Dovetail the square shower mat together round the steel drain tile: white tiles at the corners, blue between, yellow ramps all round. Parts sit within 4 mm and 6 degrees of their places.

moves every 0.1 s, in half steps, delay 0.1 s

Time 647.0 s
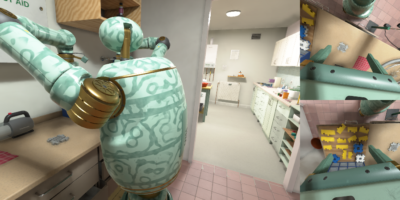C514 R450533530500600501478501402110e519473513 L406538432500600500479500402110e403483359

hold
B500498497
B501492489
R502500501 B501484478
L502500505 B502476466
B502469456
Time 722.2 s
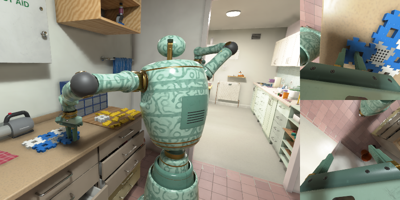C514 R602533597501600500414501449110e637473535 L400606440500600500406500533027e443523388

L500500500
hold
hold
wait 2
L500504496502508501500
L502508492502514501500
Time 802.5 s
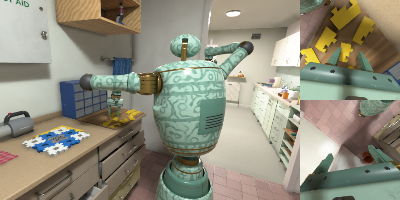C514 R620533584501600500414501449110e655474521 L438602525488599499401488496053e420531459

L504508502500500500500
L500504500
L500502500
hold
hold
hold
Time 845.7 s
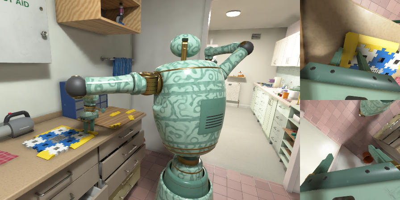C514 R620533584501600500414501449110e655473521 L410609470495599486467485407044e426530411

hold
hold
L500502500
L500506500500500500510
L501504498500500500509
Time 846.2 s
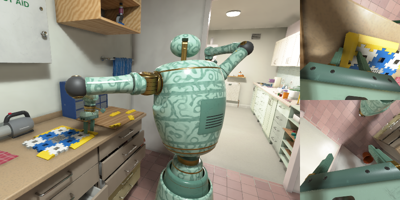C514 R620533584501600500414501449110e655473521 L410609471495599486467485407044e425530411

hold
hold
L500498500
L500490500
L500484500
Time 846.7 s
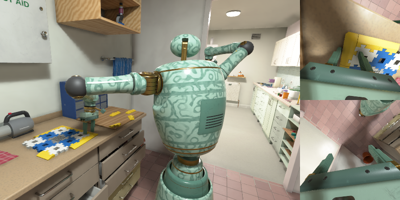C514 R620533584501600500414501449110e655473521 L410610470495599485467485407053e426530411

L502486501
L500490500
hold
hold
hold
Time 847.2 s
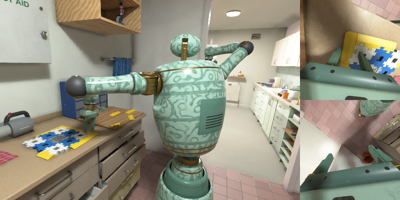C514 R620533584501600500414501449110e655473521 L410607471495599486467485407053e426529410

L507486508
L515472520503502499500
L531468543503510499500
L546476563505520498500
L555486576508526497500
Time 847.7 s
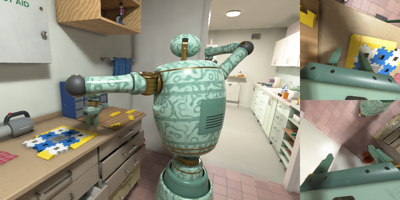C514 R620533584501600500414501449110e655473521 L417601479495599488460487409053e424528415

L560492580509528495500e478482567
L561496583509530495500
L561498583509530495500
L562500586508530493500
L561498583508528493500
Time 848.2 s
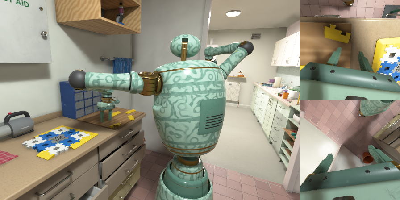C514 R620533584501600500414501449110e655474521 L433601502498600496436496423053e419524436

L561498583508528493500
L563500584508530493500
L562500586508530493500
L562498586508530493500
L561498583507530490500
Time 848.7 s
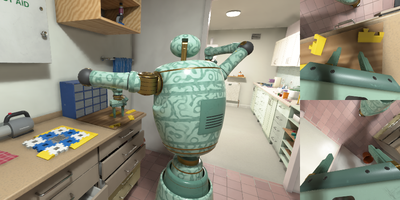C514 R620533584501600500414501449110e655474521 L450601525504600502418505443053e420524460

L562498581507530490500
L559500578506526492500
L553502573504518495500
L539504553503512497500
L524506535
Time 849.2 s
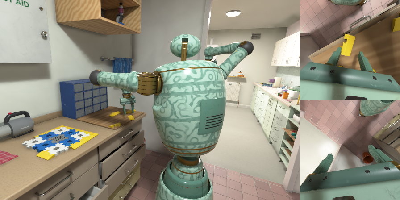C514 R620533584501600500414501449110e655474521 L465601544511599504408512462053e427527479

L509508515
L503506503
L500504500
hold
hold
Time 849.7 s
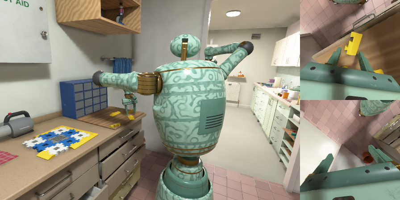C514 R620533584501600500414501449110e655474521 L466603546511599505408512462053e428528481

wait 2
L498510499
L496520498
L498524499
L500524500e503506503
L500520500
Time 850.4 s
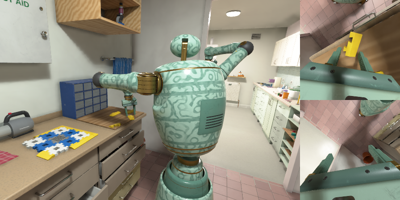C514 R620533584501600500414501449110e655474521 L466607546511599505408512462053e428531482

L500514500
L499508497
L501506498500500500485
hold
hold
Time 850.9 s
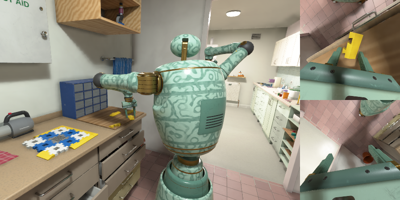C514 R620533584501600500414501449110e655474521 L466609546511599505408512462044e429531482

L501504498
L501504498501500498493
L501504498501500498504
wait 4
L496484494
L488464483500498500500
L469454462500496500500
L455458440500494500500
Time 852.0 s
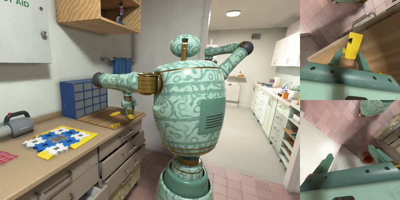C514 R620533584501600500414501449110e655474521 L464604544511599505409512461044e425527477

L441472427500488500500
L434486419498484499500
L433496416498484499500
L433500416498484499500
L433500416500484500500
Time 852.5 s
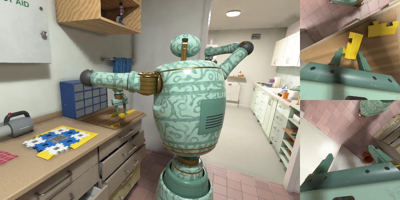C514 R620533584501600500414501449110e655474521 L447600524510599507414512450044e419526450

L431498415500484500500
L433498416497482501500
L434500419497482501500
L434500419500484500500
L433500416500484500500
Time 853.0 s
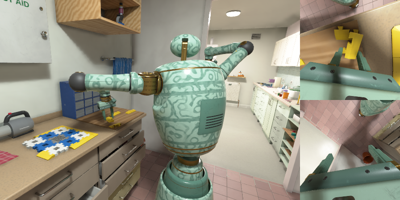C514 R620533584501600500414501449110e655474521 L429600501509599508423512437044e421528423

L433500416500484500500
L432500418498484499500
L432500418498482499500
L432500418499482502500
L432500418499484502500e531508451
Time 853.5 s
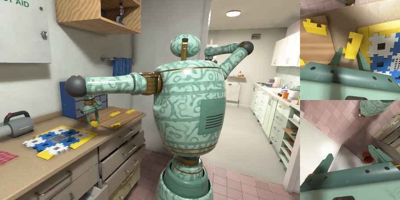C514 R620533584501600500414501449110e655474521 L410600479509599509434513426044e429529405

L432500418500484500500e527510460
L434500419500484500500e526508468
L434498419499482502500e517504473
L433500416499482502500e514504480
L432500418500484500500e508504488
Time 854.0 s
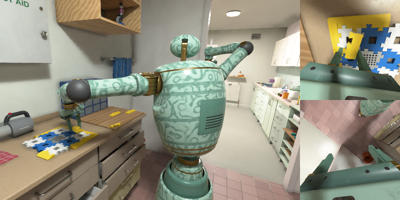C514 R620533584501600500414501449110e655474521 L391599456507599511446513417044e435531396

L432500418498484499500e503502495
L431500420497484501500e497500501
L430500417499484502500e494500508
L432502418499484502500e487498518
L436508424499488502500e482498529
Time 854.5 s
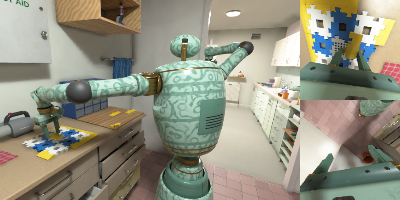C514 R620533584501600500414501449110e655474521 L373600434506599512460513410044e434531397

L441516431499492502500
L456522451
L475526473497498501500
L489520491
L497510497
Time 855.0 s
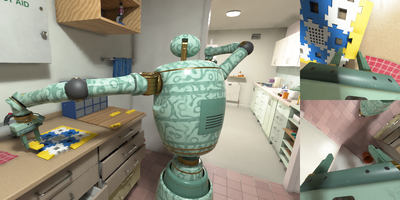C514 R620533584501600500414501449110e655474521 L362605420505599511465513407044e428531405

L500504500
hold
hold
hold
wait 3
L499504497499500502500
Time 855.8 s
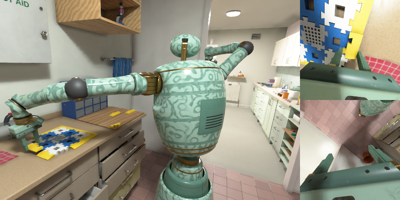C514 R620533584501600500414501449110e655474521 L362606420505599511464512407044e428531406

L497510497
L497510497
L498506499
L499504502
L500504500
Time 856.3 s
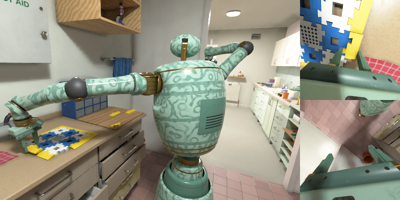C514 R620533584501600500414501449110e655474521 L361608420504599511464512407044e428531407

L500504500
hold
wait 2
L501502498
L501504498499500502510
L501504498500500500509
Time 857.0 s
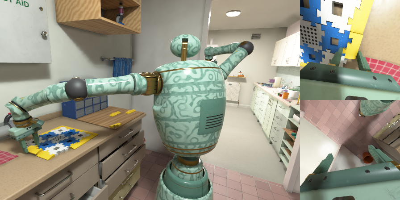C514 R620533584501600500414501449110e655474521 L361609420504599511464512407044e428531407

L500502500500500500500
hold
hold
L500492500
L500486500
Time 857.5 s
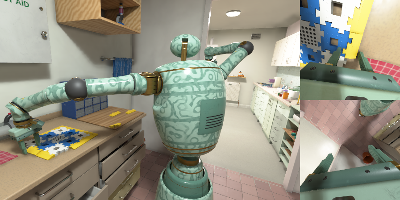C514 R620533584501600500414501449110e655474521 L361609420504599511464511407053e428531407

L501486498
L500490500
L500496500
hold
hold
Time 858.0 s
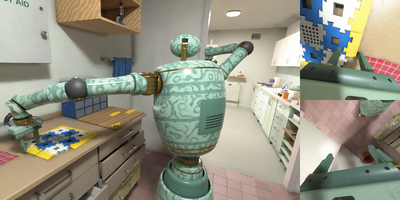C514 R620533584501600500414501449110e655474521 L361607420504599511464511407053e428531406

hold
L517500515490500502509
L532500530481500507500
L538498537478500510500
L533502533481500509500
L519510520489500506500
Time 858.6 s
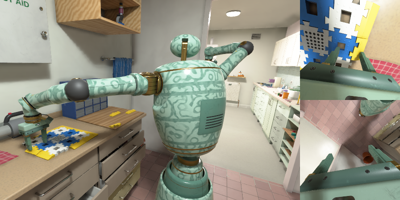C514 R620533584501600500414501449110e655474521 L367607426499600498464497407062e432531399

L508514506496500500500
L502516501
L501518498503500499500
L501522498509500495500
L501526498514500493500
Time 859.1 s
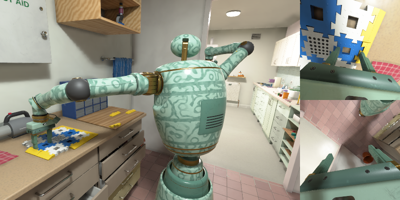C514 R620533584500600500414501449110e655474521 L369609428498600497464496407060e432531400

L501524498509500495500
L499524497503500497500
hold
hold
L504494506503502499500
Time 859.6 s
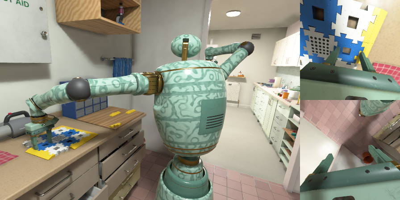C514 R621533584500600500414500449110e655474521 L369609428499600500464500407061e432531400

L512468517502502501491
L526454543502506501500
L544458567500512500500
L552476583500520500500e498502499
L553490590500528500500e493502510
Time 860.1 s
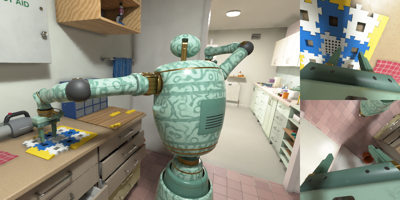C514 R620533584501600500414501449110e655474521 L376601439498600499458499409052e434530397

L555496591498532499500e488498521
L556498589498534499500e483496527
L558500590498534499500e478498534
L555500591499532502500
L557500592499534502500
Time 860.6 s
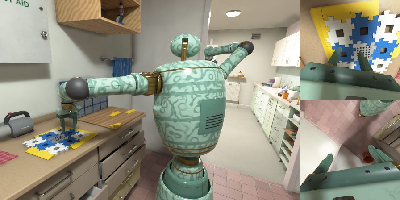C514 R620533584501600500414501449110e655474521 L391601463497600498433497426052e429530405

L556498589500534500500
L556498589500532500500
L555500591499532502500
L555500591499534502500
L555498591499534502500e477488584
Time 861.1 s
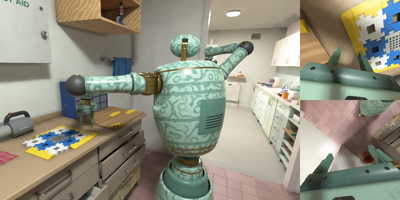C514 R620533584501600500414501449110e655474521 L406601488495600498414495450052e422529422

L554498589499532502500e481488588
L553496590499534502500
L556500589499534502500
L553500590501532503500
L553498590501532503500
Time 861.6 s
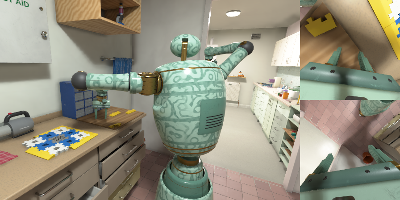C514 R620533584501600500414501449110e655474521 L421601513493600498402492479052e418527446

L555498591501534503500
L557498592501534503500
L555500591501532503500
L555500591501532503500
L553498590501534503500
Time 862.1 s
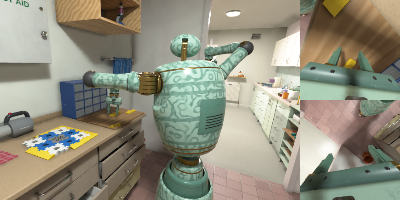C514 R620533584501600500414501449110e655474521 L436601538490600501401490510052e424528472

L553498590501534503500e541502587
L554498593502532501500
L554498593502532501500
L555500591501530503500
L550498587503522503500
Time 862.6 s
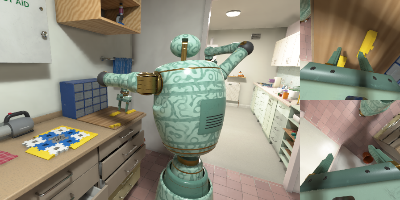C514 R620533584501600500414501449110e655474521 L451601563490599504409489540052e437531495

L547498581504514502500
L535502562502508501500
L522506539
L508508517
L500506504
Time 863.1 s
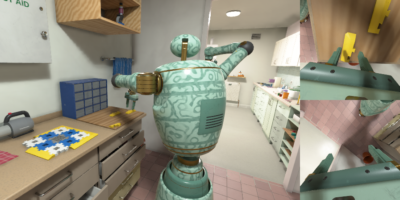C514 R620533584501600500414501449110e655474521 L461602579489599505413488548052e451534507

L497504501
L498502499
hold
hold
hold
hold
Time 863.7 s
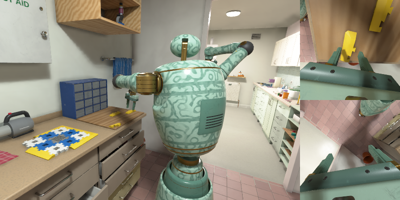C514 R620533584501600500414501449110e655474521 L461603580489599505413488548052e451534507

L501508498
L501518498503500499500
L501524498
L499522497
L500518500
L500516500
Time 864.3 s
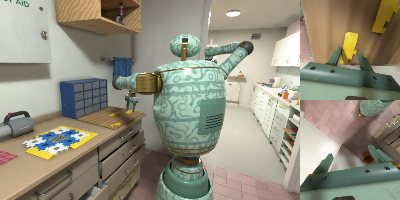C514 R620533584501600500414501449110e655474521 L461608579489599507413488548052e451538506

hold
hold
hold
L501502498500500500485
hold
hold
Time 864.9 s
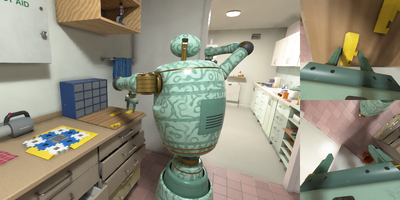C514 R620533584501600500414501449110e655474521 L461609579490599506413488548044e451538506

L498502499
hold
L498502499500500500493
L498502499500500500504
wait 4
L497482492
L493464481
L483454455e450462464
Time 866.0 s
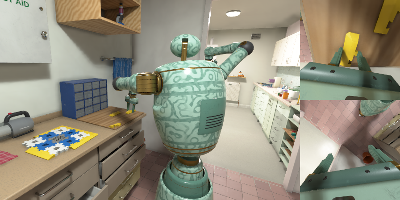C514 R620533584501600500414501449110e655474521 L461607578490599507413488548044e448536505

L474460427e432460442
L467472408500498500500
L464486400498496499500
L463494397
L462498397498496499500
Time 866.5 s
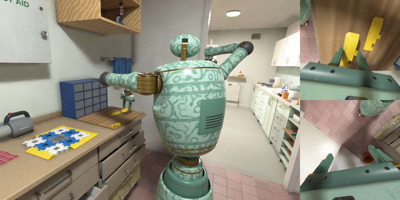C514 R620533584501600500414501449110e655474521 L453599557489599507413487547044e430529485

L462500397
L462500397498496499500
L463500397
L463500397498498499500
L463500397498496499500
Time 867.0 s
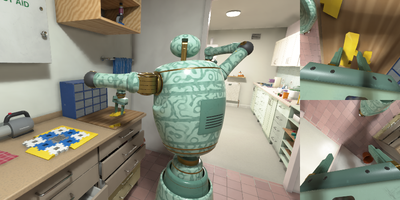C514 R620533584501600500414501449110e655474521 L442599530489599507411487544044e420528458

L461500398
L461500398498498499500
L462500397498496499500
L463500397
L463500397
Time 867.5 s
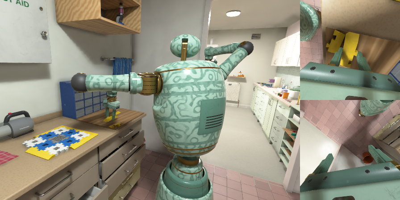C514 R620533584501600500414501449110e655474521 L432599503490599506410488542044e420529428

L462500397500496500500
L463500399
L463500399
L463500399497496501500
L463500399e562506414
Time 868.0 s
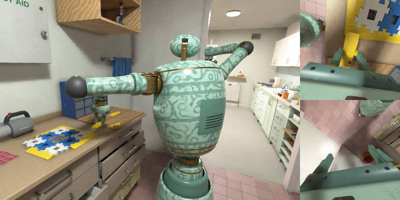C514 R620533584501600500414501449110e655474521 L422600475489599506409488540044e433529398

L462500401500496500500e567510421
L462500401e571510427
L463500399500498500500e567504441
L463500399499496502500e565504449
L462500401e562506456
